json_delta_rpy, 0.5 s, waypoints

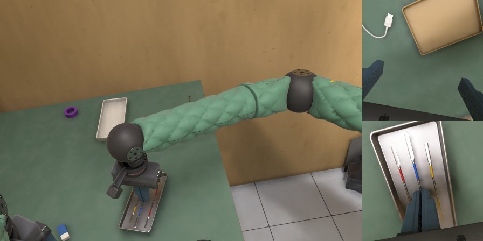R 873 -41 27, 0 0 -100, 97 23 0, 2. L 869 282 216, 0 0 -100, 0 100 0, 110. Camera 462 375 826, 38 -61 -69, -89 -44 -11

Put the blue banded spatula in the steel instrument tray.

{"right": {"position": {"x": 0.5, "y": 0.2, "z": -9.8}, "rotation": {"roll": 0.1, "pitch": -0.1, "yaw": 0.0}, "grip": 0.11}, "left": {"position": {"x": 0.1, "y": 0.3, "z": -0.1}}}
